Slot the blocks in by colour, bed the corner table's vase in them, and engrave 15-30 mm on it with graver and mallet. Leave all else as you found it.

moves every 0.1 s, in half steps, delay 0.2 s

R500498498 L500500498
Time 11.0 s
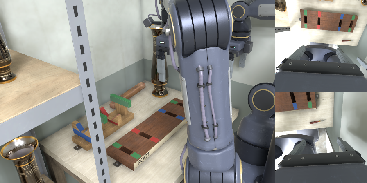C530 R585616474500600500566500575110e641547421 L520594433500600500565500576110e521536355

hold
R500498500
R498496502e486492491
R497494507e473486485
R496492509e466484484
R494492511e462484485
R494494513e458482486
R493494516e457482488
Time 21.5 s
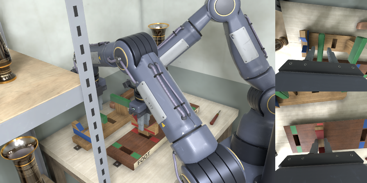C530 R494655447495600504566500575019e559548449 L448645462500600500566500575042e493564402

hold
L502498500
R502504500 L502512500
R502510502500498498500 L502534498
R502518502 L499548496
R500520500 L499542496
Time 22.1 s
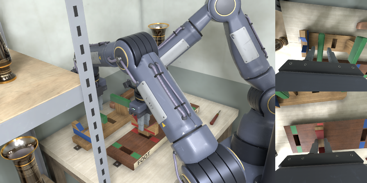C530 R494655446494600505566500575019e559548449 L448645462500600500566500576042e493564402

R502524498 L502528498
R502528500
R502522500 L502500500
hold
hold
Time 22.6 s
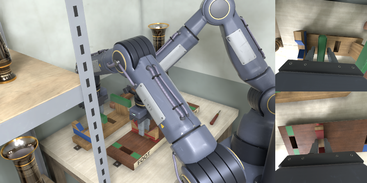C530 R494662447495600505565500576019e555550449 L448655462500600500566500576042e492567404

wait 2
R502500500500500500523 L502498498500500498460
L502498498500500498460
L502500500500500500460
L502500500500500502466
hold
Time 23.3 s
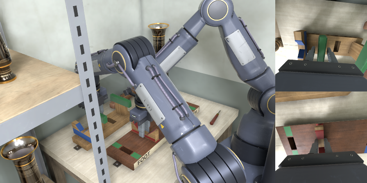C530 R495663447495600505565500576019e554551449 L448655462501600500566500576034e491567404

hold
hold
hold
L502490498
L502472498
R502484498 L502452498502500500500
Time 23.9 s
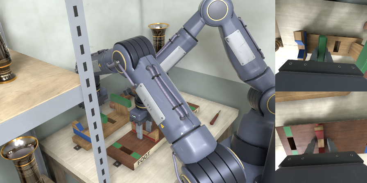C530 R495663447495600504565500576042e554551449 L448655462500600500566500576021e492567404

R502458498 L503440495
R499432506500498500500 L508432480503500495500
R496416521500494498500 L516430456507500493500
R486416543497488496500 L526436436511498492500
R476428564497482494500 L540448425510498490500
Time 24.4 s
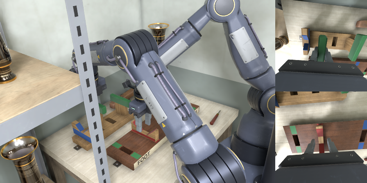C530 R494653448495600504564500577042e559548449 L448641459502600502565497576021e493562399

R467450580497484494500 L550464423507500493500
R458464588499488496500 L560476423503500495500
R450474589500496498500 L569492427498500500500
R446482590503506504500 L572508431493500505500
R444496588503516506500 L570528439489502508500
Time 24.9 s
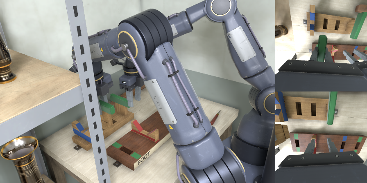C530 R487638465499600502555499584042e560550457 L459631441508599509564488576021e499546377

R442510587504520507500 L566550450489502508500
R452530567504518507500 L548562466491502508500
R473548538503512506500 L529560480493500505500
R491544514 L515542491
R498520502 L506518497
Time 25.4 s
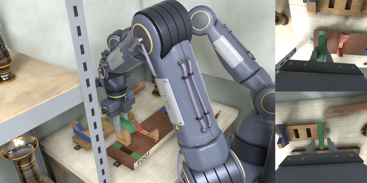C530 R472639487496600504564500577042e548562464 L476641427501600502566498575021e507541367

hold
R502498498
hold
R502512498 L502502500
R502534498 L502508500
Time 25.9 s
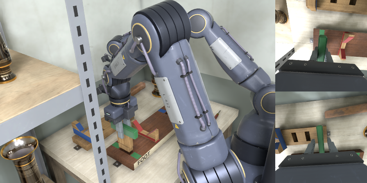C530 R471645489494600504566500575042e546564464 L477646426500600500566500576021e507541370

R500546498502500502500 L502516500
R500542498 L502520500
R502528498500500500500 L502524498
L502526500
R502500498 L502520500
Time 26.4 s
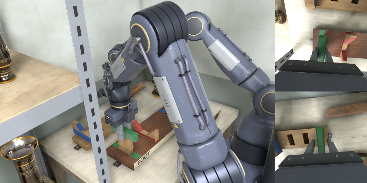C530 R470654489494600505566500575042e544566465 L477650426500600500565500576021e506542372

R502498498
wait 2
R502498500500500500460 L502500500500502500521
R502498500500500500460
R502498500500500500460 L502498500500500500500
hold
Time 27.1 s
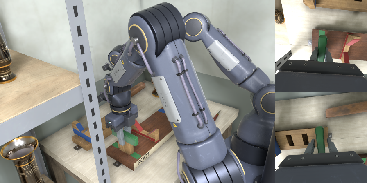C530 R470655489494600505566500575042e544567465 L477654426500600500566500575021e505543374

hold
R502498498500500500472 L502500498
hold
hold
R502496498 L502494500
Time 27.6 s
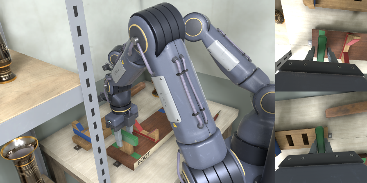C530 R470655489494600505566500575021e544567465 L477654426500600500566500575042e505543374

R502480500 L502470500
R502460500 L502444498
R508442498 L499420496502502498500
R520434496502500500500 L491408498503504495500
R546436497504500497500 L472410503506508489500e499496472
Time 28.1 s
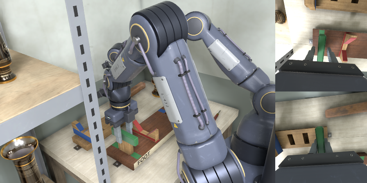C530 R470652489494600505566500575021e545566465 L477650426500600500566500575042e506541370

R575444499505500495500 L453424509507510484500
R595458504507500495500 L432456526507510484500
R603476506507500493500 L421494542506508487500
R606490510505500493500 L416522551500504490500
R608498511503500495500 L417536555495502495500
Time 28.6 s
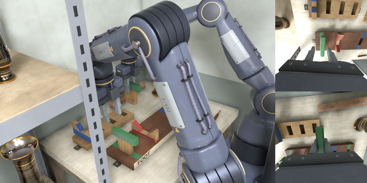C530 R485636489497600509566496575021e558553462 L467628428511599505570489570042e504541366

R607502514 L425544554490496502500
R607506514498500500500 L427552551487492509500
R603510514494500503500 L436562547486490513500
R601514517493500505500 L445570539488490513500
R597520518493500505500 L464570525494492509500
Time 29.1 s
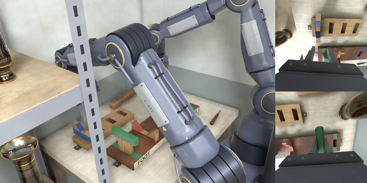C530 R510636492499599511565492575021e580544461 L448636441515599500570489571042e490557388

R589526517495500505500 L484560511497496507500
R568536513 L496536501
R542540508498500500500 L500512498
R516526501 L500500498
R506508499500500500500
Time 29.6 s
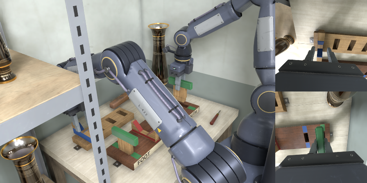C530 R537643497494600506566500575021e597542460 L437653449507599493566500575042e485569400

hold
hold
R500498498
hold
hold
R498500498 L499498496
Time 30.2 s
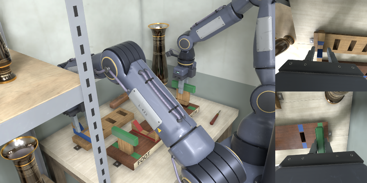C530 R539647497494600505566500575021e597542461 L437654449507600493566500575042e485569400

hold
R500498498
hold
hold
R502504498 L502522498
R504512497 L501546496
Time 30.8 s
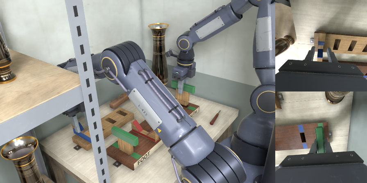C530 R538647497494600505566500575021e597542461 L437654448507600493566500575042e485569400

R504520497 L501550496500500498500
R502522498 L502536498
R502524498 L502520498
R502522498 L502506498
R502514498
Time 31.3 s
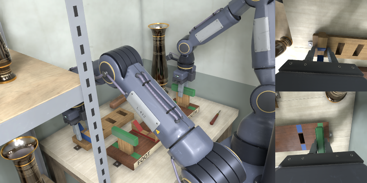C530 R539651497494600505566500575021e595543463 L437663448508599493566500575042e483572401

hold
hold
R502500498500500500521 L500498500500500500460
L500498500500500500460
L502498498500500500460
hold
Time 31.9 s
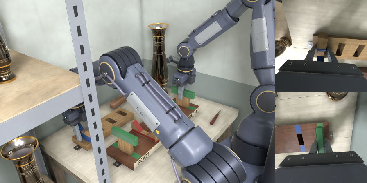C530 R539654497494600505566500575021e593543464 L437664448508599493566500575042e483573401

L502498498500500500472
hold
R500494498 L502496498
R500470498 L502480498
R498444500500502500500 L502460500
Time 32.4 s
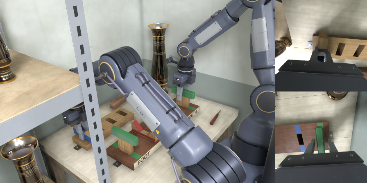C530 R539654497494600505566500575042e593543464 L437664448508599493566500575020e483573401

R487424509498514500500 L513446502
R473420520497528496500 L527442505502498502500
R459430529497536494500 L554444514
R449450532496536493500 L577452519502498500500
R444464536499536494500 L592462525502496500500
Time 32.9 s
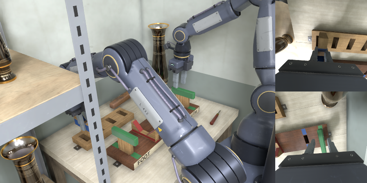C530 R535638500496600505575500566042e596542461 L441652449507600494565500576020e486567399

R444472536499538496500 L597470526504494501500e558460497
R445476531500538498500 L599478525
R445478531502538502500 L602480529504496501500
R445480531503536506500 L600486529502496502500
R447482531504536509500 L600490529
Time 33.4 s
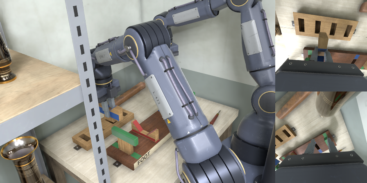C530 R520629510502600503593497536042e582545465 L466644456507600497563498578020e500556397

R447482531502536512500 L600494531
R445482531502536512500 L600498531
R441482534502536512500 L598504534498502498500
R441482534502532512500 L596508534497504496500
R447484533502528510500 L594512534497506496500
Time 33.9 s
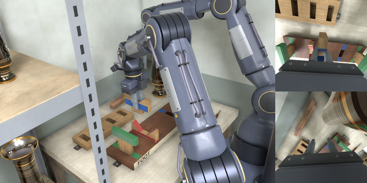C530 R505624519495600506600505503042e570550467 L492643465506600498562498579020e513552399

R457486529502520508500 L592518535498504498500
R475490517501512504500 L593528537498504498500
R493496504 L585534536498504498500
L562540526
L538540517
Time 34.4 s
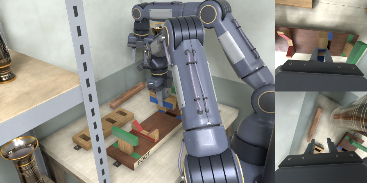C530 R494621526490599508598511484042e560558471 L515647474507600494564500576020e524556407

L516524507
L504508499
hold
hold
hold
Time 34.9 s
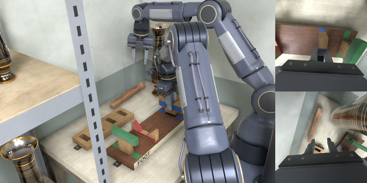C530 R494621526490599508598511484042e560558471 L525655479508600494565500576020e528561413

hold
hold
R502496498 L502498498
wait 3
R499498496500500500512 L499504496498500500500
L497512496498502498500
L497518496
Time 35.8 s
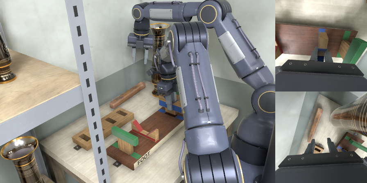C530 R494621526490599508598511484042e560558471 L525655479508600494565500576020e528561413

L500522498
R502498498 L502524498
L502524498
L502514498
L502504498
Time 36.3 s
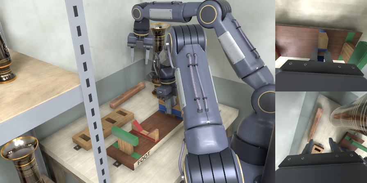C530 R494621526490599508598511484054e560558471 L524661479508599492566500575020e527564415

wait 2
L500500498500500500540
L500500498500500500540
L500500498500500500540
L500500498500500500540
L500500498500500500540
L500500498500500500540
L500500498500500500540
L502500498500500500540
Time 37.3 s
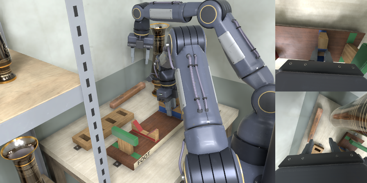C530 R494621526490599508598511484054e560558471 L524663479508599492566500575020e527564416

L502498498500500500540
L502498498500500500540
L502500498500500500540
L501500496500500500531
hold
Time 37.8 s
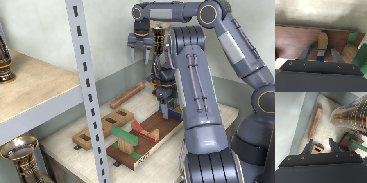C530 R494621526490599508598511484054e560558471 L524663479508599492566500575079e527565416

hold
R499494494500504502500 L500484498
R496484491499512506500 L500460498
R487480488498522513500 L500432502507508495500
R477482488497528515500 L499416506517524482500
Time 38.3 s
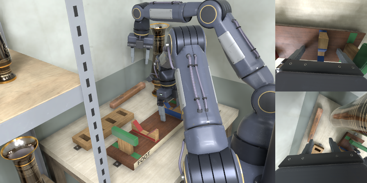C530 R494621526490599508598511483054e560557471 L524663479508599492566500575110e527564416

R468486492496532511500 L493412514526538475500e447470459
R462488495496534503500 L481418526531544471500e437484468
R467486498497530496500 L473438538534544475500
R474482503497524494500 L463458548538542476500
R484484503497516494500 L460476555543540479500
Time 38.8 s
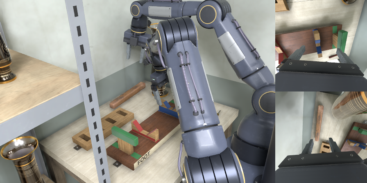C530 R487617524483598509589519458054e558558469 L523642482524597505580477555110e517557406

R494492501 L459490553546538485500
L461500552551536488500
L463504548551532492500
L464506546552530496500
L468506545555528499500
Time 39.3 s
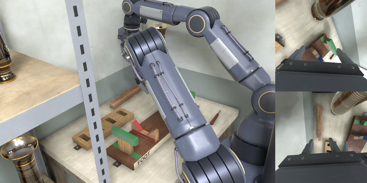C530 R483614525488599509583515447054e551564470 L512636497546584529586450508110e498564406

L468510543557528501500
L470510543558526503500
R502498498 L470510543558524505500
L470510545560522504500
L479508549560520506500
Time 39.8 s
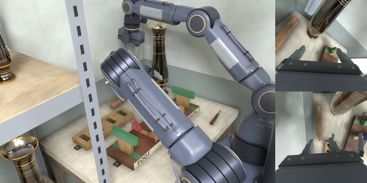C530 R483614525488599509583515447054e551564470 L503638509558563552582457462110e482577405

L498504553559516509500
L518500551553512508500
L533498544540508506500
L532498530525504503500
L519498513511502502500
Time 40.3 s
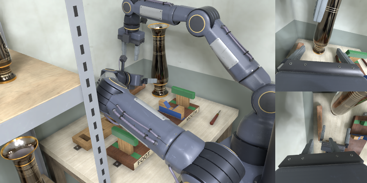C530 R483614525488599509583515447054e551564470 L500640523565535567574491433110e473599408

hold
hold
hold
L519500515
L537502531502502500500
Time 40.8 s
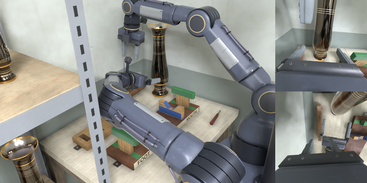C530 R483614525488599509583515447054e551564470 L505640527566528570573500431110e474604411

L549506541
L545506540
L540506535
L534506530
L527504525
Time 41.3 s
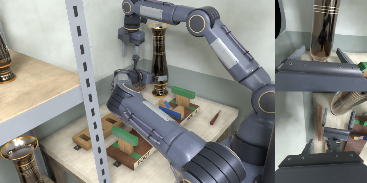C530 R483614525488599509583515447054e551564470 L513642536567528569572500430110e482608419

L520502518
L512500510
hold
hold
hold
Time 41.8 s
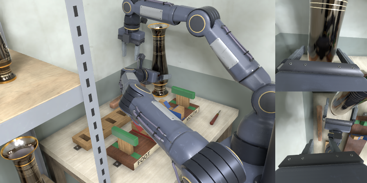C530 R483614525488599509583515447054e551564470 L519643542567528569572500431110e490613425

hold
hold
L501496496
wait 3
L501498496500500500460
L501498496500500500460
L501498496500500500460
hold
L500498498500500500460
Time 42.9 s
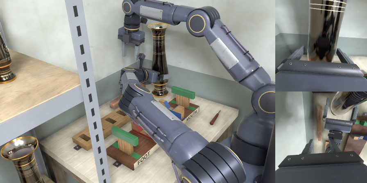C530 R483614525488599509583515447054e551564470 L519643542567528569572500431110e490612425

L500498498500500500460
L500498498500500500490
L502498498500500500490
L502492498500498500490
L502480498
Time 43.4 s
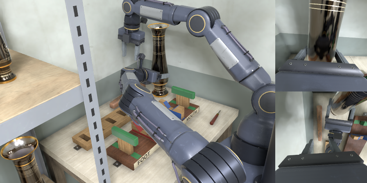C530 R483614525488599509583515447054e551564470 L520643542567528569572500430087e490612425

L494466489
L480454473502502500500
L463456448499502506500
L456466421491504514500
L459476406482504522500
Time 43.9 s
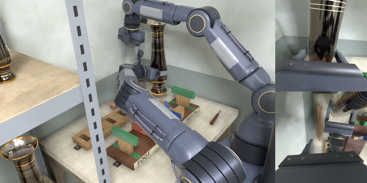C530 R483614525488599509583515447054e551564470 L517637539567529569572500430087e487608422

L467484405479504527500
L476486409479504529500
L481486412477504529500
L486486419477502527500
L489486425477500527500e535424469
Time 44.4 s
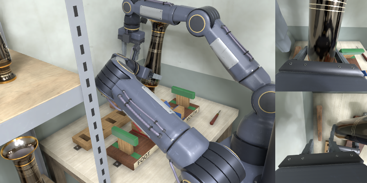C530 R483614525488599509583515447054e551564470 L508633518560552561570503429087e478584406

L490488429477500527500
L491486433475500527500
L491488434475498527500
L494488436474496525500
L494488436472496526500
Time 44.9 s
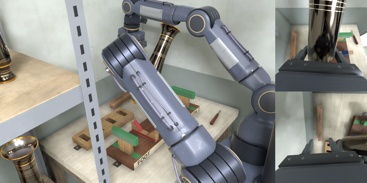C530 R483614525488599509583515447054e551564470 L504631496542579544569504428087e487564396

L494486438472496526500
L494486438472496526500
L494486438472496524500
L494486436472496524500
L494486436472494524500
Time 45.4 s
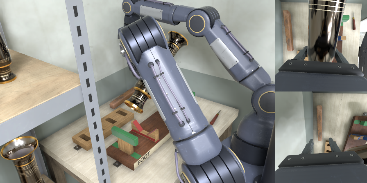C530 R483614525488599509583515447054e551564470 L502629480520595524571503430087e498553391

R503508504500502500500 L494484436472494524500
R504528520500506498500 L493486432470496524500
R504552530497512494500 L492490428472496524500
R498572531495516493500 L493496422470496524500
R490582531495514497500 L492506430474498523500
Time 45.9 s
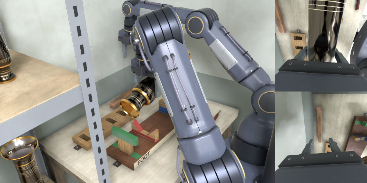C530 R483618528489599509582514444054e550565471 L500627462499600498574500433087e507548388

R485580536 L494522448480498520500
R487570537 L495524466484498513500
R492554530500498502500 L499510486493500505500
R495534517
R499512504
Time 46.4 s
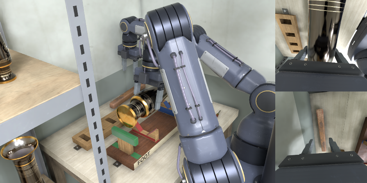C530 R480639538492600506578510438054e543582480 L498632449483596480576500435087e512546387

hold
hold
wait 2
L500494498498500502500
R503498495 L502496500
hold
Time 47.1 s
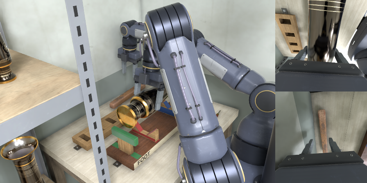C530 R480642539492599506578511438054e542586482 L498632449483596480576500435087e512546388

hold
hold
R501526496500498502500 L498506498
R501558496 L498518498498502498500
R501578496500498500500 L500522498
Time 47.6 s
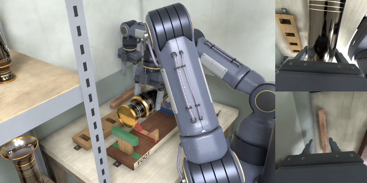C530 R480642539491599507578511439054e542586482 L498632449482596480576500435087e513546388

R502586498500498500500 L502524498
R502576498 L502522498500500502500
R502564498 L502524498
R500546498 L500528498e503508518
R502532498 L500534498e502510520
